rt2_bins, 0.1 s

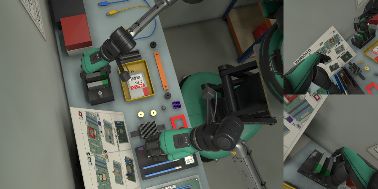R 678 -86 109, -1 0 -100, 99 11 -1, 44, tips 16 7 124, 15 88 126, 7 45 63, -10 43 56, -22 41 51. L 483 185 246, 0 0 -100, -100 0 0, 96, tips 15 12 123, 21 -106 124, 4 -106 125, -12 -107 122, -28 -104 102. Base. Camera 612 240 1026, -9 -25 -96, -99 14 6

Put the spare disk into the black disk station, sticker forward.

0 128 128 127 128 128 128 175 128 115 130 127 141 130 128 128 128 128 128 128 128 128 128 128 128 128 128 128 128 0 128 128 128 128 128 128 128 128 128 128 128 128 128 128 128 128 128 128
